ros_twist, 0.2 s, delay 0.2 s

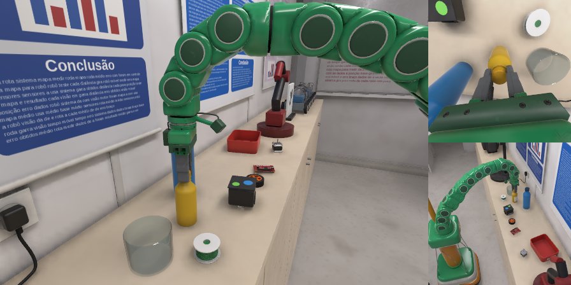R 772 182 142, 1 0 -100, -36 93 0, 29. Camera 464 627 404, 43 -85 -32, -90 -45 -1

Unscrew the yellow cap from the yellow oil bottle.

twist: {linear: {x: 0.002, y: -0.005, z: 0.006}, angular: {x: 0.00, y: 0.00, z: 1.31}}
gripper: {position: 0.000}
